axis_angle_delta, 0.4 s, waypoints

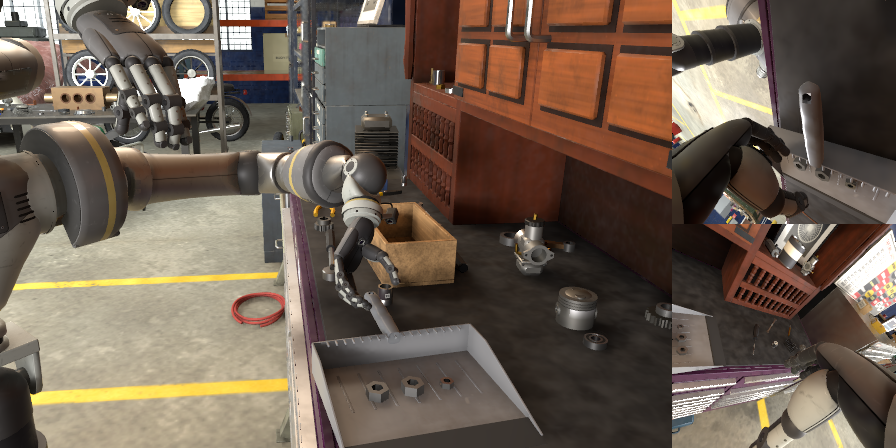R 425 78 373, 0 0 -100, 100 0 0, 81, tips 13 -10 103, 18 89 104, 3 90 105, -11 90 102, -24 88 86. L 485 402 98, 86 -29 -42, 50 59 63, 43, tips 13 -11 104, 18 -67 105, 4 -67 105, -10 -68 102, -23 -69 92. Camera 927 -253 467, -59 74 -32, 78 63 0

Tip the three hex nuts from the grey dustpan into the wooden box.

right position: 0.0 0.0 0.0
left position: 0.0 0.0 -0.5; rotation: 0.28 -0.24 -0.93 1.4; gripper: 4.3; thumb: 0.0 0.0 0.0; index: 0.0 -0.1 0.0; middle: 0.0 0.0 0.0; ring: 0.0 0.0 0.0; little: 0.0 0.0 0.0
